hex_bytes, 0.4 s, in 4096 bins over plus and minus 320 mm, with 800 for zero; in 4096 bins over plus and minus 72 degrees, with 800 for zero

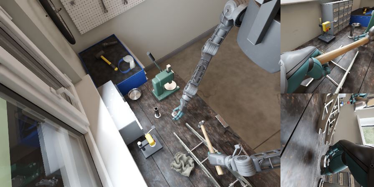R 33 1192 541, -76 65 -7, 3 -7 -100, 53, tips 15 26 128, 23 82 128, 4 106 125, -13 107 122. L 226 1091 208, 8 91 42, 100 -9 0, 0, tips 11 -58 112, 20 -39 109, 5 -39 70, -8 -35 61. Base. Camera 1243, -17 83 53, 98 20 0

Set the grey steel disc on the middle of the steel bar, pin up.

85D7DD6FA74180E76198C800800800800800800800800800800800800800800800800800800FFF800800800800800800800800800800800800800800800
